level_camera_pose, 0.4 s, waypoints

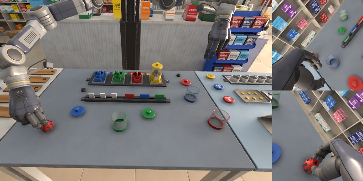R -343 396 294, 1 100 0, 49 -1 -87, 13, tips 16 33 124, 24 61 125, 6 61 125, -10 40 61, -21 40 55. L 335 241 558, 0 100 0, 36 0 93, 26, tips 15 -26 124, 23 -67 125, 6 -68 126, -10 -40 66, -21 -39 60. Base. Camera 445, 1 64 77, 100 -2 0
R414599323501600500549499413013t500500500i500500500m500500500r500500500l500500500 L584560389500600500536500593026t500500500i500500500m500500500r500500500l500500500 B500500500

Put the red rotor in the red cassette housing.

R418593327500600500549500413000t501514495i498491497m500493497r500501497l500500497 Lm500501500
